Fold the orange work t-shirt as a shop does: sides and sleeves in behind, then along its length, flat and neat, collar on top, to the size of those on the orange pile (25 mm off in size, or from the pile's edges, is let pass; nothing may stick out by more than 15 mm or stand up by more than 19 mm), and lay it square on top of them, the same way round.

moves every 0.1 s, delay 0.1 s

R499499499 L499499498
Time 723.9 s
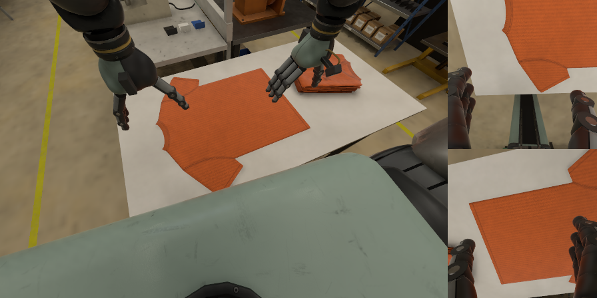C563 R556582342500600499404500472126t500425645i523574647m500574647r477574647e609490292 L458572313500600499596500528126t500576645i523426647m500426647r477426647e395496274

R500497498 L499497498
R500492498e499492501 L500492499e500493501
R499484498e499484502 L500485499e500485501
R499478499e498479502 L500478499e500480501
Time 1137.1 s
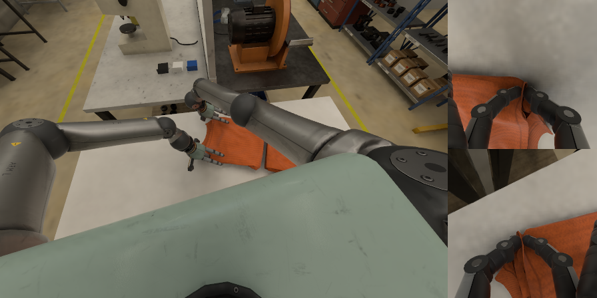C563 R487679390534590528592474470000t500490646i523592638m500507648r477592637e519585323 L476679325530595508407527525000t500510645i523409639m500493648r477408638e398572291

R503499498i500497502r500493504 L501499499i500505503r500507504
R504495498500500501500i500496503r500493504 L502496499i500505503r500506504e502496503
R505491498499499502500t500515493i500495503m500477488r500493504 L503492500t500486494i500503502m500522489r500506503e502493504
R506488498499499503500t500512495i500498501m500483492r500493504 L505489500t500490495i500503501m500517492
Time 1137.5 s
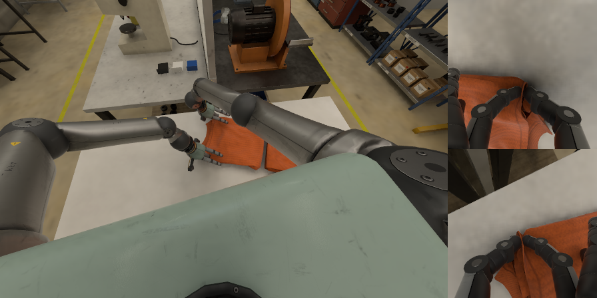C563 R488678390533590528592475470000t500490646i523588641m500507648r477584642e522586324 L477678325530595508407527525000t500510645i523416643m500493648r477415642e398570291

R506486497499499503500t500509496i500501499m500487494r500494503 L505487499t500492497i500501500m500513495r500502501
R507486496499499503500i500500499r500497501 L505487499r500502501
R507485497499499504500i500499500r500499500 L505486499499500500500i500502501m500513494
R508485497499499504500t500510496i500497502m500485493 L506486499r500501500
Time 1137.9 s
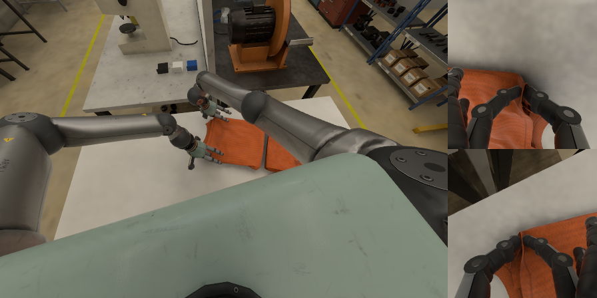C564 R490673389529592527594478472000t500490646i523586641m500507648r477578645e528586326 L478674325529595508407527524000t500510646i523418643m500493648r477419644e398569292

R508486497499499504500t500509496i500495502m500486494 L506486500
R507487497498499504500t500511496m500484493 L505487499499500500500i500501500
R506488496498499504500t500509496i500497501m500487494 L505487499
R505489496499499503500i500498501r500501500e509508498 L505489499
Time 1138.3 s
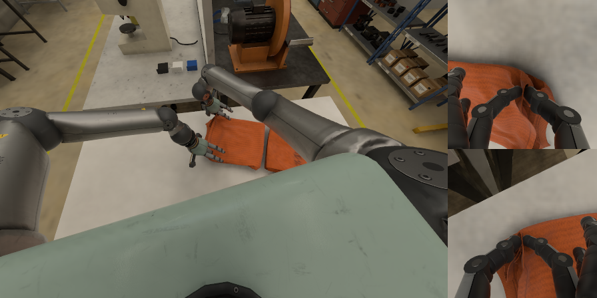C564 R493667389522594526595485474000t500490646i523580644m500507648r477578645e538588328 L480667325530595506407527524000t500510646i523420644m500493648r477420644e399565293

R506491498i500499500e506513494 L504491498
R504495499500500501500m500486494
hold
R500499498500500500500i500501500
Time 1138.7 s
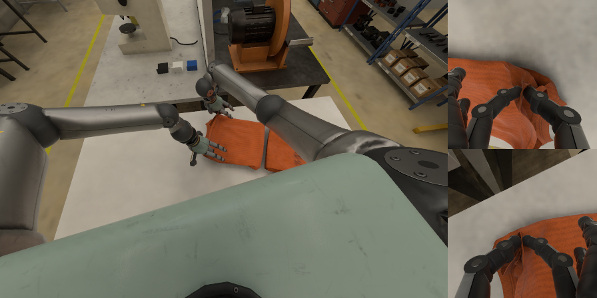C564 R494664388519595526596487475000t500490646i523579644m500507648r477580644e540592327 L482664325530595506407527524000t500510646i523420644m500493648r477420644e399564294

R500498498m500487494
Rr500501500
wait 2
Rr500500499
Rr500501499
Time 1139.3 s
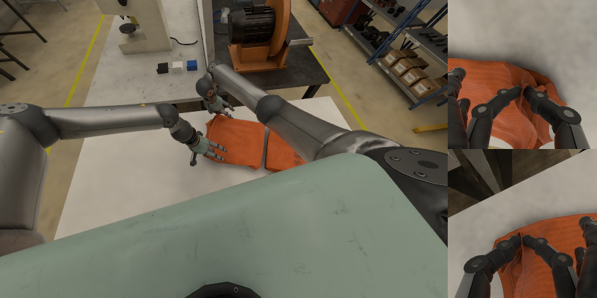C564 R494664388520595526596487475000t500490646i523580644m500507648r477581644e540591327 L482664325530595506407527524000t500510646i523420644m500493648r477420644e399564294

Rr500500499
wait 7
R499497497501498502500e504515491 L501497499
R502495497503498504500e510530482 L502495499499500501500
R508494497505499505500t500510496m500486494r500500501e517529483 L503493499
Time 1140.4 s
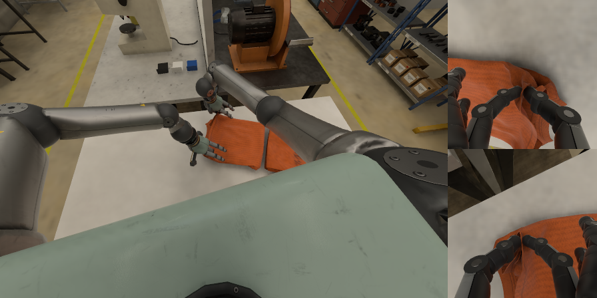C564 R494664388517595527597489477000t500490646i523580644m500507648r477580643e542598323 L482664325529595506407527524000t500510646i523420644m500493648r477420644e400563294

R509493498506498506500t500511495i500499500m500484492r500499501e522520489 L504493499
R507492498506497507500t500510496i500498501m500486494r500498501 L504493499
R505492497505498507500t500509496i500499500m500487494 L503493499499500500500
R504493497505498505500i500501500r500499500 L503493499
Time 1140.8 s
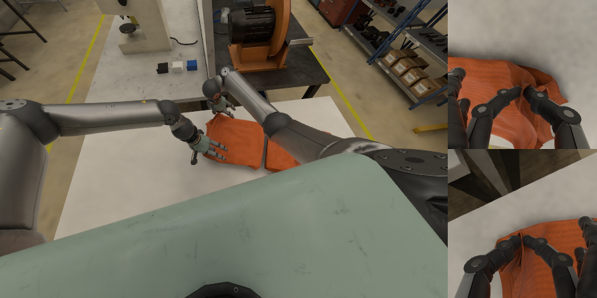C564 R496661388509594534598499479000t500490646i523579644m500507648r477580644e549604319 L483661325529596505407527524000t500510646i523420644m500493648r477420644e400562295

R503495497504498504500r500501500 L502494499
R502496498502499503500
hold
hold
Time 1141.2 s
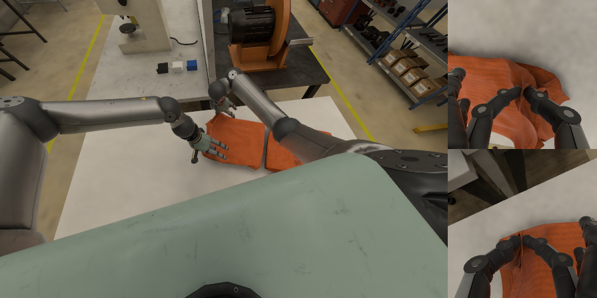C563 R497659388502592539598506481000t500489646i523580644m500507648r477580644e556607317 L484659325529596504407527523000t500510646i523420644m500493648r477420644e400561296

hold
hold
hold
hold
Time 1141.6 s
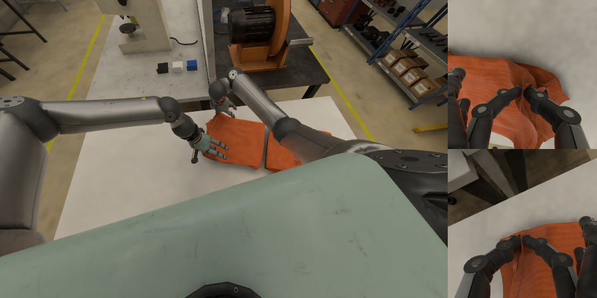C564 R497659388502592539598506481000t500489646i523580644m500507648r477580644e557607317 L484659325529596504407527523000t500510646i523420644m500493648r477420644e400561295

Re505494505
R500498499501499500500e509486512
R500498499e512478518
Rt500510496m500485494e510476518
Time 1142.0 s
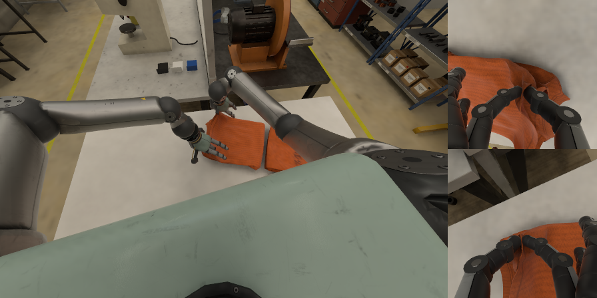C563 R497659388502592540598506482000t500489646i523580644m500507648r477580644e560602321 L484659325529596504407527523000t500510646i523420644m500493648r477420644e400561296

Rt500509496m500487494e508477517
Rt500510496e507477516 L500499498
Re505476516
Rt500509496e504475515
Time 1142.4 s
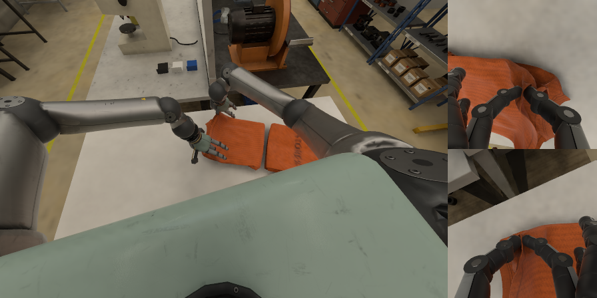C564 R497659387502592540598506482000t500489646i523580644m500507648r477580644e563595326 L484659325529596504407527523000t500510646i523420644m500493648r477420644e400561295

Re502475514
Re501474513
Re499474512
R499498499e497474511
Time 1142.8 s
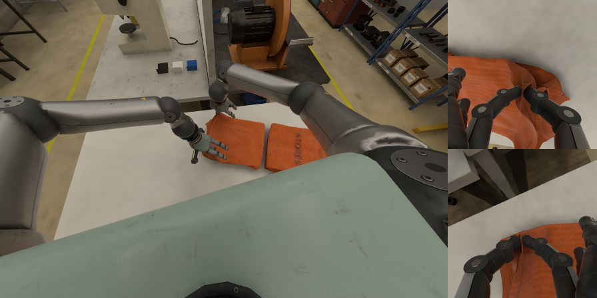C564 R498659388502592540598506482000t500489646i523580644m500507648r477580644e565584332 L484659325529596504407527523000t500510646i523420644m500493648r477420644e400561295

Re496475510
Re495474510
Re494474509
Re494481506
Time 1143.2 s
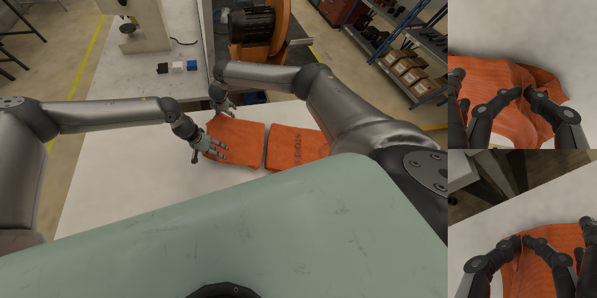C564 R497659388502592540598506482000t500489646i523580644m500507648r477580644e564573337 L484659325529596504407527523000t500510646i523420644m500493648r477420644e400561295

hold
hold
R500499498
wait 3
R502494498498500501500 L502494499
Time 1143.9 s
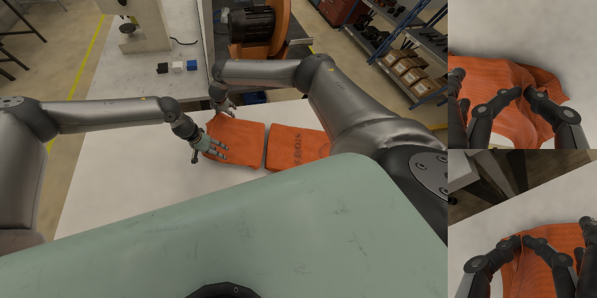C564 R497659387502592540598506482000t500489646i523580644m500507648r477580644e563568338 L484659325529596504407527523000t500510646i523420644m500493648r477420644e400561295

R505488498497500502500 L505488498499500500500
R508484499496500502500 L507484498
R509483498495500502500 L507483498499500499500e504488504
R508481498494500502500 L507483497e504487504
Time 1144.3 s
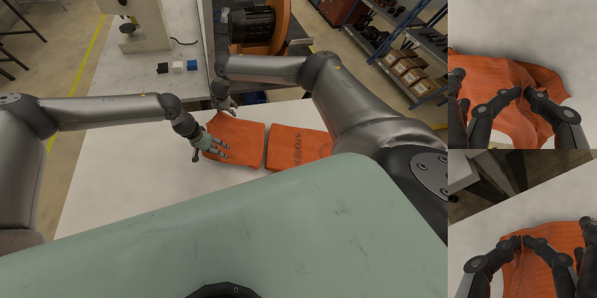C564 R499655387500593536598508481000t500489646i523580644m500507648r477580644e566566338 L485655325529596503407527523000t500510646i523420644m500493648r477420644e401559296

R509481498494499502500 L507482497498500500500e505490504
R509481497494499503500 L508481497
R510479498494500503500e510483501 L510479498499500500500
R511478498494500503500e510479501 L511478497499500500500
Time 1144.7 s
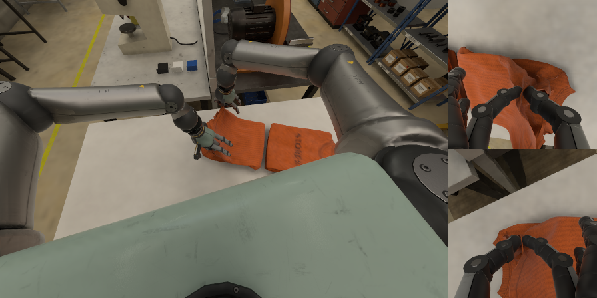C564 R504646386495596527598510481000t500489646i523580644m500507648r477580644e573559338 L489646324529596501407528522000t500510646i523420644m500493648r477420644e404553298

R512478497495499504500e513479500 L511479496499500501500
R512478497495499504500e516479498 L511479496499500501500
R512478497495500504500 L512479496498500502500
R512478497495500504500 L511478497
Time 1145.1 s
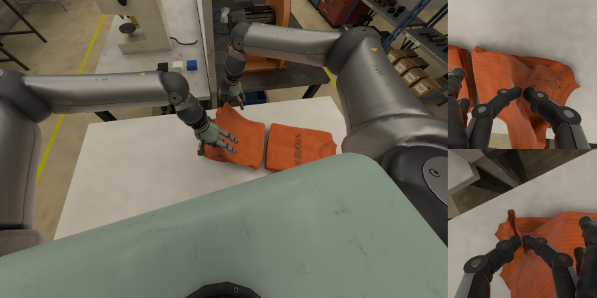C564 R508638386490597520597514481000t500489646i523580644m500507648r477580644e578552338 L493638323528596500406528522000t500510646i523420644m500493648r477420644e406549300

R512479497495499505500 L511479496499500502500
R512480497496499505500 L511480496499500502500
R512480497496499504500e513483496 L512481496499500502500
R511480496496500503500e511477496 L511481496499500502500
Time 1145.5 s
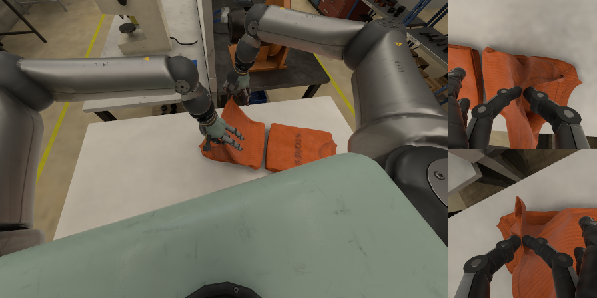C564 R513629385483598514596519481000t500489646i523580644m500507648r477580644e586548335 L498629322526597498406525521000t500510646i523420644m500493648r477420644e412543302

R510480497497500503500e508480496 L510481496499500502500
R509483496497500503500 L509483496499500502500
R509484497497500504500 L509484497499501502500e516482503
R509486497497500503500 L508487496499500502500e514478501
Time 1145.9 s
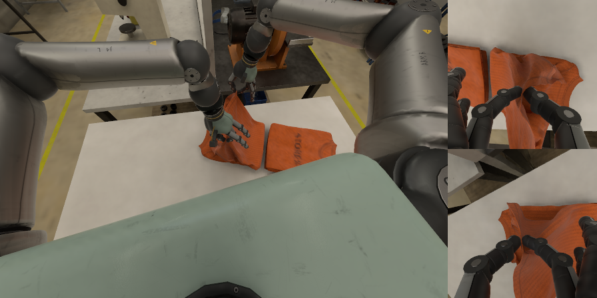C564 R518622384478597509595523480000t500489646i523580644m500506648r477580644e591541333 L503622321523597497405523521000t500510646i523420644m500493648r477420644e418538304

R507487497498500502500e505493497 L507488497500500502500e512481500
R503492497e502494499 L504493497e507492500
R500496498
L498499499
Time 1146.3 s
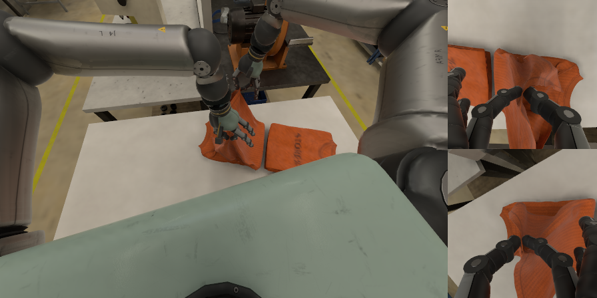C564 R520617383475597506594526479000t500489646i523580644m500506648r477580644e594538331 L506617320520598496404520521000t500510646i523420644m500493648r477420644e422531304

hold
hold
hold
hold
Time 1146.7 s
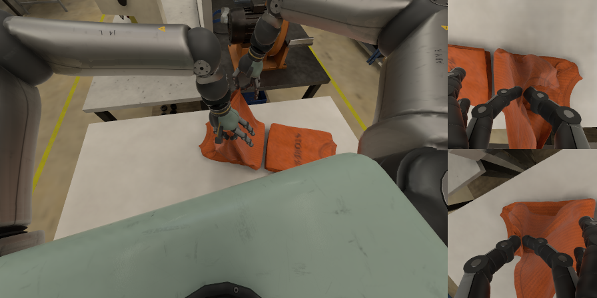C564 R521617383475597506594526479000t500489646i523580644m500506648r477580644e594538331 L506617320520598496404520521000t500510646i523420644m500493648r477420644e423531304

hold
hold
hold
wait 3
B497495500
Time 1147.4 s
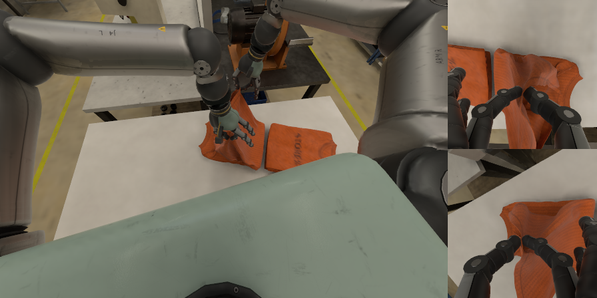C564 R521617383475597506594526479000t500489646i523580644m500506648r477580644e594538331 L506617320520598496404520521000t500510646i523420644m500493648r477420644e423531304

B493487500
R502499498500500501500 B488477500
B482467500
B478459500
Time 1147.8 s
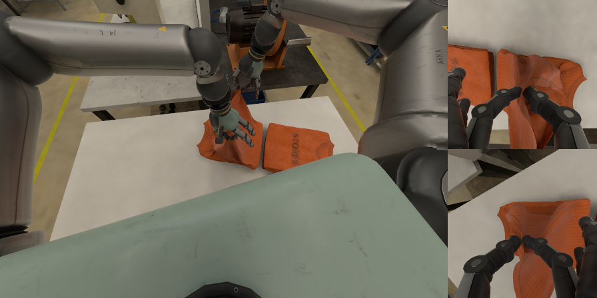C564 R522617383475597506594526479000t500489646i523580644m500506648r477580644e600538330 L507617320521598496405521521000t500510646i523420644m500493648r477420644e427531303

B474452500
B472448501
R499499499 B470444501
B468442501
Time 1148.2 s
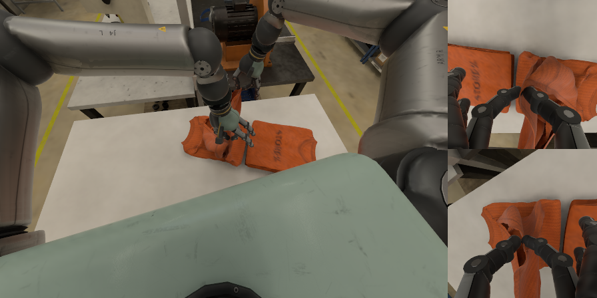C564 R521617383474596506594526479000t500489646i523580644m500506648r477580644e598538330 L506617320520598496404520521000t500510646i523420644m500493648r477420644e426531303

B468442500
B469442500
B470445500
B472449500
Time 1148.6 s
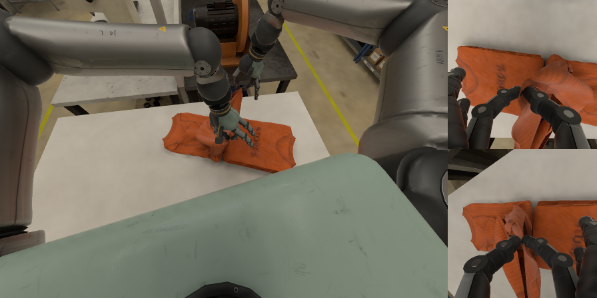C563 R521617383474596506594526479000t500489646i523580644m500506648r477580644e598538331 L506617320520598496404520521000t500510646i523420644m500493648r477420644e426531303

B476456500
B480462500
B484471501
B489480500
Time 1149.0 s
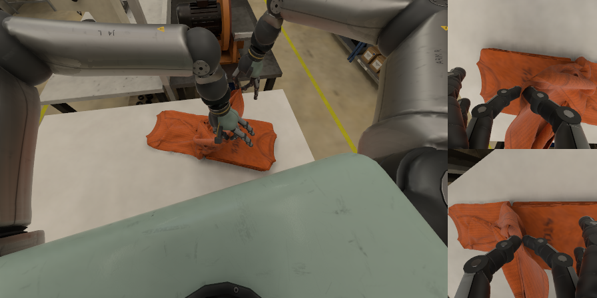C563 R520617383474596506594527479000t500489646i523580644m500506648r477580644e593538332 L505617321520598496404520521000t500510646i523420644m500493648r477420644e421531304

B494489500
hold
hold
hold
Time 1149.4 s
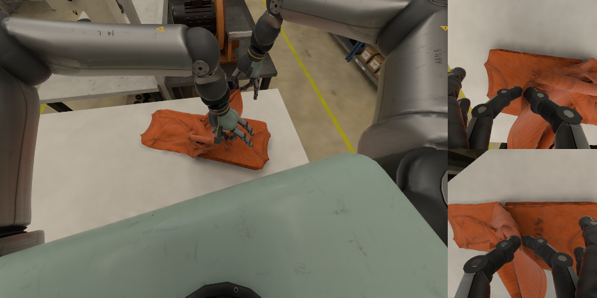C563 R520617383474596506594526479000t500489646i523580644m500506648r477580644e593538332 L505617321520598496404520521000t500510646i523420644m500493648r477420644e421531304

hold
hold
L501499498
R499499498
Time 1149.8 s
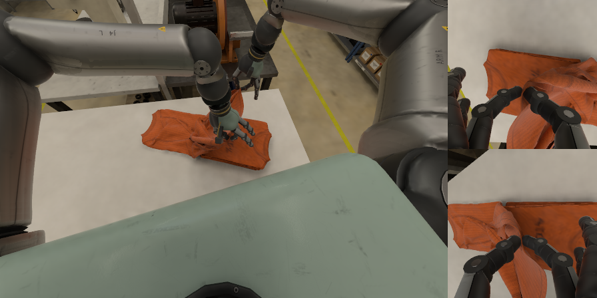C564 R521617383474597506594526479000t500489646i523580644m500506648r477580644e595538331 L506617320520598496404521521000t500510646i523420644m500493648r477420644e423531304

hold
hold
hold
hold
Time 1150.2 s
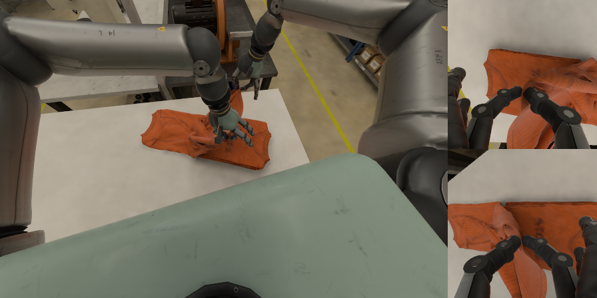C564 R520617383474596506594526479000t500489646i523580644m500506648r477580644e595538331 L506618320520598496404520521000t500510646i523420644m500493648r477420644e422531304

hold
hold
hold
hold
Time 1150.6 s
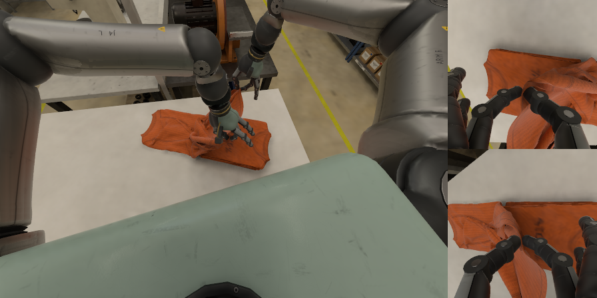C564 R520617383474596506594526479000t500489646i523580644m500506648r477580644e595538331 L506618320520598496404520521000t500510646i523420644m500493648r477420644e422531304

R504503498 L504504497500500499500
R510508496 L510508496500500498500
R514511495 L514511495499500497500
R515512495 L515512494499500497500
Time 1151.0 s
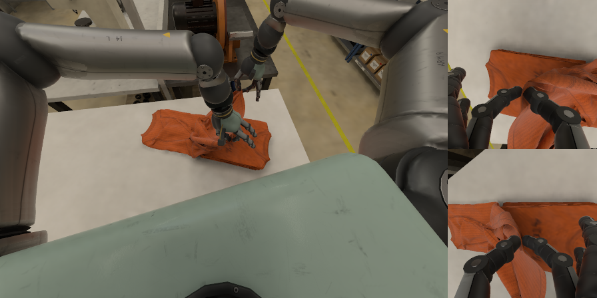C564 R524620382474596506594526479000t500489646i523580644m500506648r477580644e598540330 L510621319522597495405523521000t500510646i523420644m500493648r477420644e424534305

R516515495 L514515494500500497500
R515515495 L514515495500500496500
R515516495 L515516494499500496500
R515518495 L516517494499500496500
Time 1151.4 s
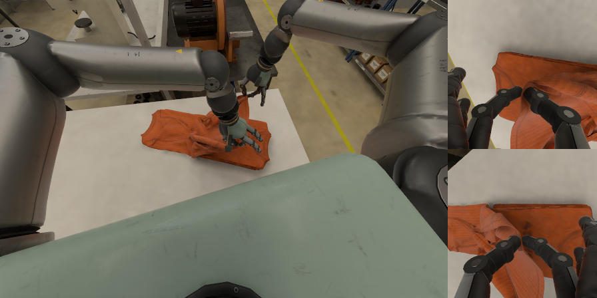C564 R530627381474596506594526479000t500489646i523580644m500506648r477580644e601542328 L515627318527596494406527521000t500510646i523420644m500493648r477420644e426539306

R516519495500500499500 L516519495499500496500
R516520495 L515521495499500495500
R515520495500500498500 L515520495500500495500
R515521495500500498500 L514522495500500496500
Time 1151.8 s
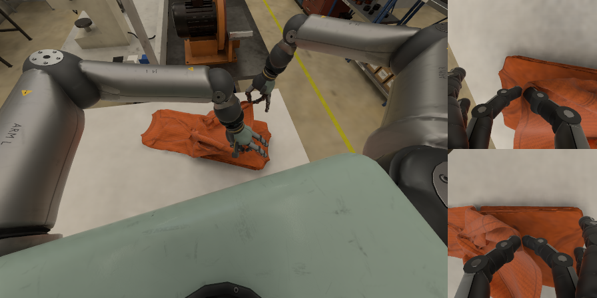C564 R537636379475597505594525479000t500489646i523580644m500506648r477580644e605546325 L523636316532594492408533520000t500510646i523420644m500493648r477420644e429547307

R514522495500500498500 L513522495500500496500
R513522496500500498500 L513522496499500496500e508516500
R512522496500500498500 L512522496499500496500
R511522496500501497500 L511522497500500496500
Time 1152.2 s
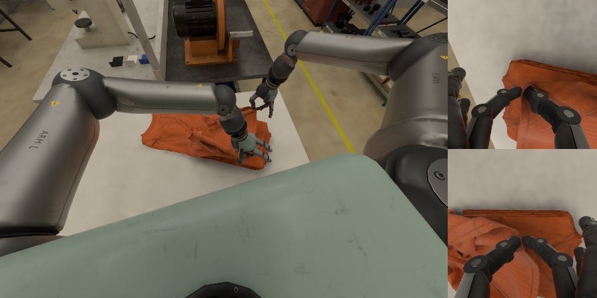C564 R544647378479598505595522479000t500489646i523580644m500506648r477580644e608551324 L530647315538592491410539520000t500510646i523420644m500493648r477420644e433557307

R508521497499500497500 L509521497500500496500
R506520497499500497500 L507520497500499496500
R506519497500500497500 L506520497500500496500
R505518497500500497500 L506518498499500497500
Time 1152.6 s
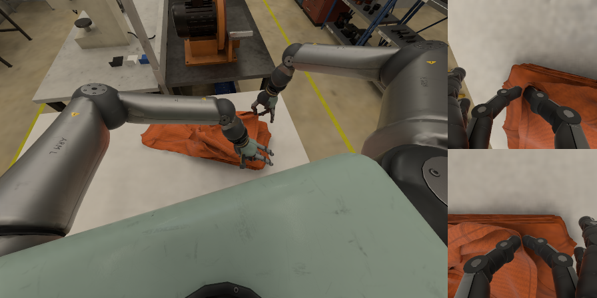C564 R548656377483598504596517479000t500489646i523580644m500506648r477580644e606554324 L533657314543590491412544520000t500510646i523420644m500493648r477420644e434565306

R505517497500500497500e492504505 L506517497499500498500
R504514498500500498500 L504514498500500498500
R501507498 L502508498
L500502499
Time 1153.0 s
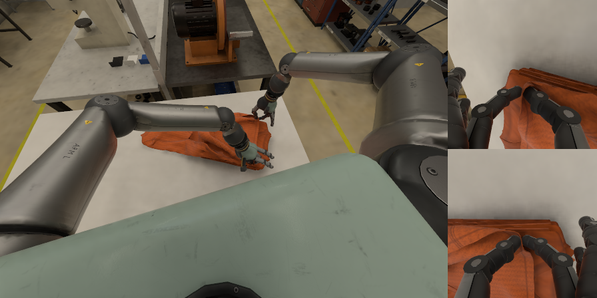C564 R549663376486599503597515479000t500489646i523580644m500507648r477580644e604556326 L535663313545589490414546519000t500510646i523420644m500493648r477420644e436570305

R500499498
hold
hold
hold
R499499499
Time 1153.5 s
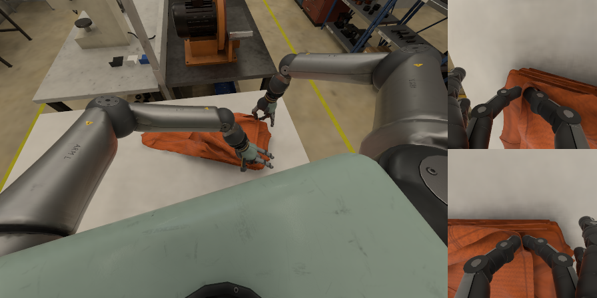C564 R550663376486599503597515479000t500489646i523580644m500507648r477580644e604556326 L535663313545589490414546519000t500510646i523420644m500493648r477420644e436570305

R498499499 L498499498
hold
hold
L500499499
hold
